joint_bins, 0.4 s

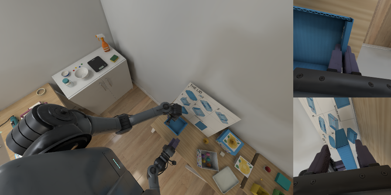R joints -18 11 -45 74 48 25 -59, 364 -119 98, 99 7 -7, -8 15 -98, 58. L joints 16 -6 -22 71 -31 -88 53, 468 31 103, 0 0 -100, 0 100 0, 9. Torso joints 726. Base. Camera 202 42 936, 28 28 -92, 71 -71 0

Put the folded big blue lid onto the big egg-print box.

147 108 133 96 139 140 110 157 128 128 128 128 128 128 128 0 128 128 128 128
